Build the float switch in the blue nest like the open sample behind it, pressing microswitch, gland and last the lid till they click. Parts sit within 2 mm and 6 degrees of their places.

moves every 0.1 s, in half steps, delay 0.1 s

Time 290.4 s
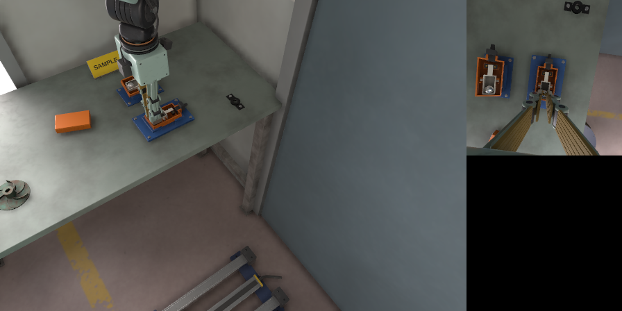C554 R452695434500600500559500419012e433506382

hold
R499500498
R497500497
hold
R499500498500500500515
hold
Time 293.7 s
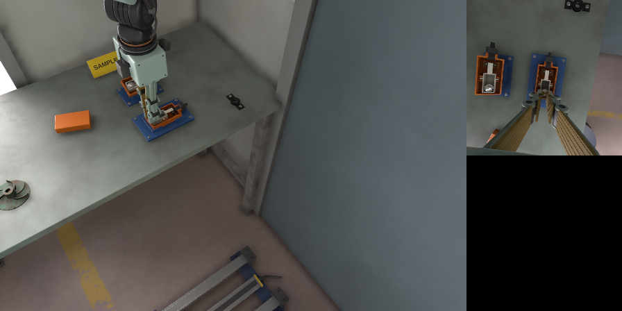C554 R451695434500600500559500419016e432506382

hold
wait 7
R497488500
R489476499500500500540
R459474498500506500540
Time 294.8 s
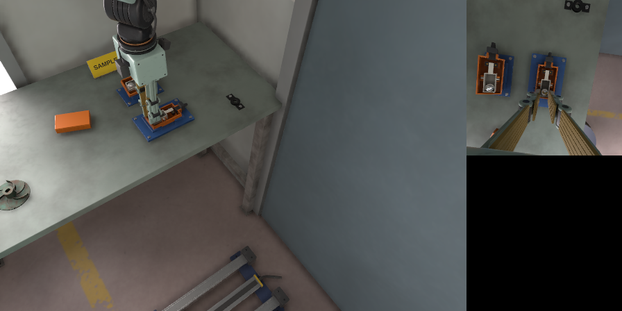C554 R451694434500600500559500419023e432505382

R425482498500514500540
R398492497500518500540
R388496494500520500532
R384500495500522500500
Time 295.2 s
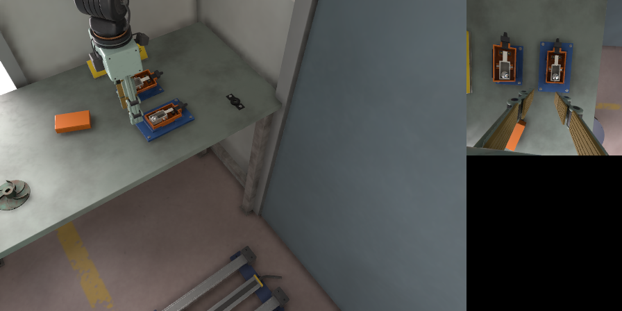C554 R435690433500600500551500414066e422501382

R384500495498522501500
R384502493498520501500
R386502494500520503500
R392506496500520503500
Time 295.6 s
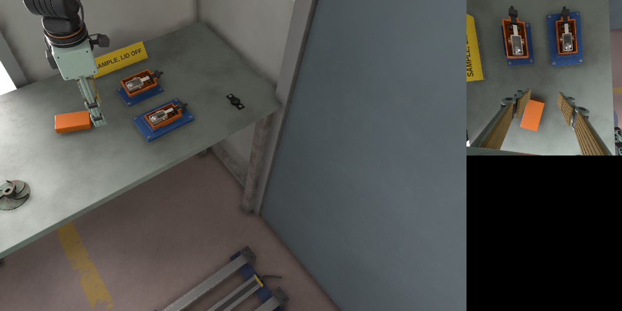C554 R410690432502600500536500407076e405498384

R408512496500518503500
R441520498498510504500
R470522499498504504500
R493514501
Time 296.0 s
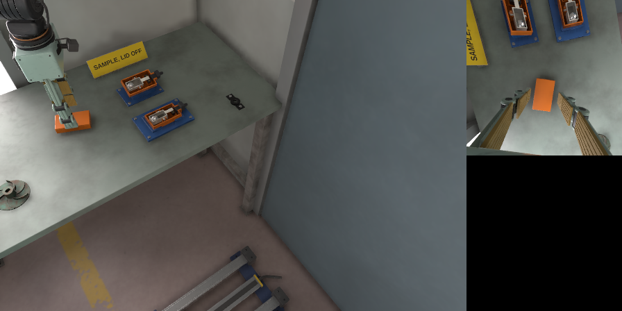C554 R393693431502600500526499404076e391499386

hold
hold
R500500500
hold
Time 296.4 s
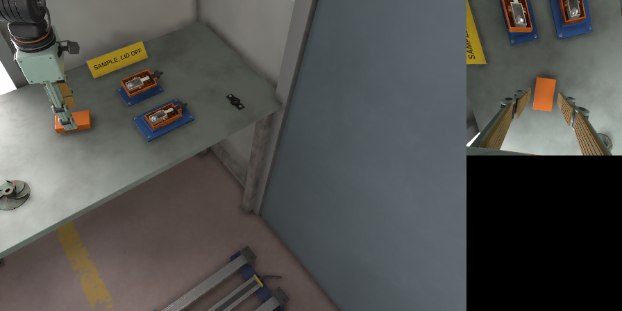C554 R393694431500600500526500403076e391501387

hold
hold
R500512500
R500524500
R500530500
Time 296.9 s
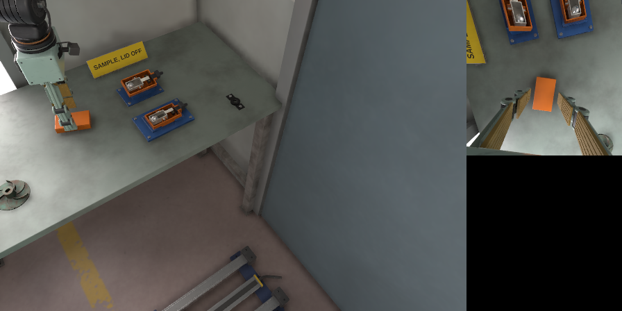C554 R393696431500600500526500403076e391501387

R500524500
R500514500
R500504500
hold
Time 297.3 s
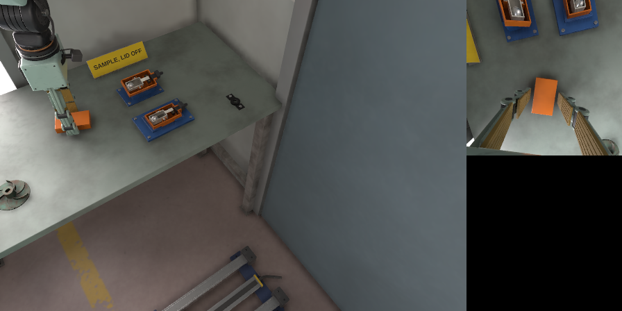C554 R393700431500600499526499403076e391505390

R500498500500500500464
hold
R500500500
hold
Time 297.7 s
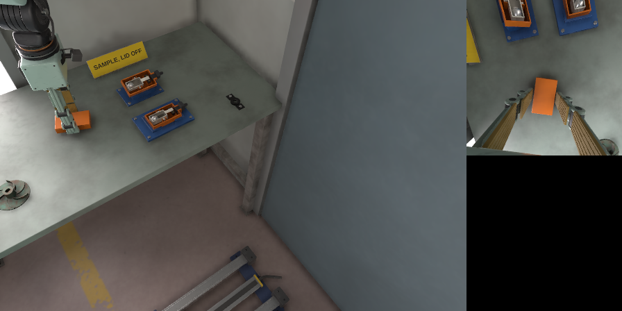C554 R393700431500600499526499403057e391505390

hold
hold
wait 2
R500488500
R503472500
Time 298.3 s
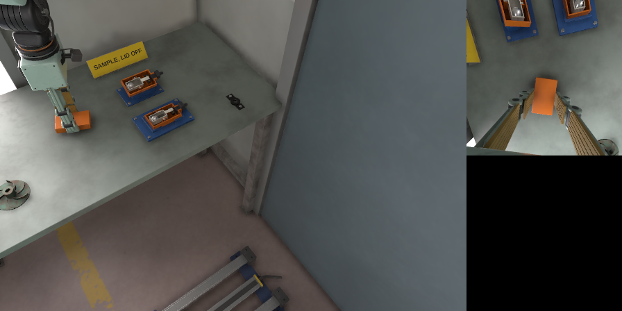C554 R393700431500600499526499403054e391505390

R521450503500498500500
R544440505500494500500
R577452508500488500500
R601474512498484501500
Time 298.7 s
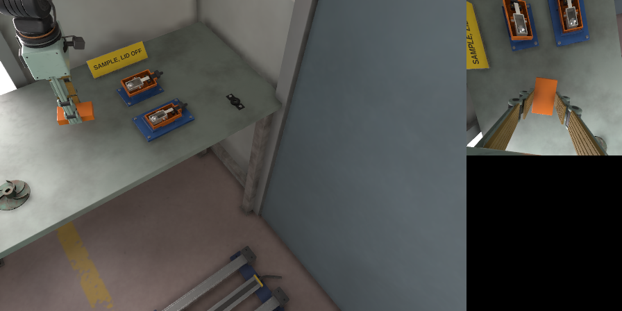C554 R399689432500600500529500404054e394498385

R618494516498482501500
R619498515499480498500
R617500515502480496500
R617500515502480496500
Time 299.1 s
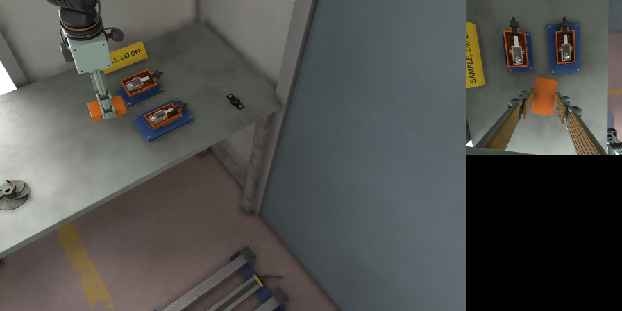C554 R423687435498600499542500409054e411498383

R618502513502482496500
R617502515502482496500
R607506512502482496500
R593510511500484497500
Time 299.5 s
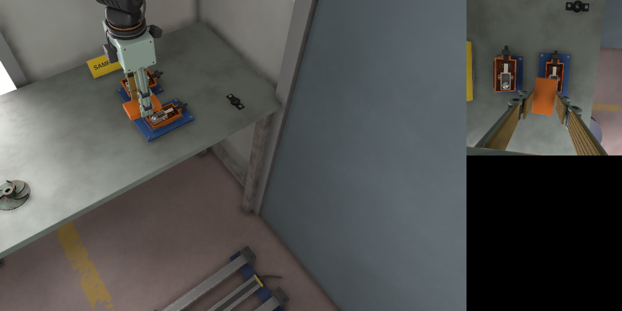C554 R447688438499600500555500416054e427501381

R560520507
R529524504
R507516502
R500504500502500496500
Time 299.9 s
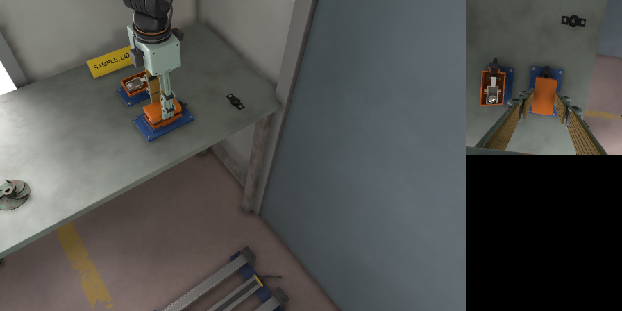C554 R458691439498600499559500419054e436506381

R497500500
hold
hold
hold
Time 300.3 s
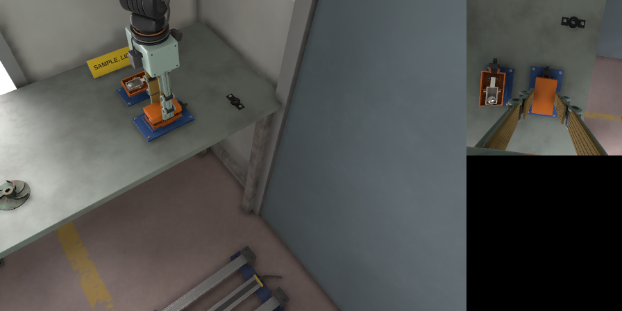C554 R458692439500600500559500419054e435506381

hold
R500504500
R497508500498500501500
R497510500
R498510501
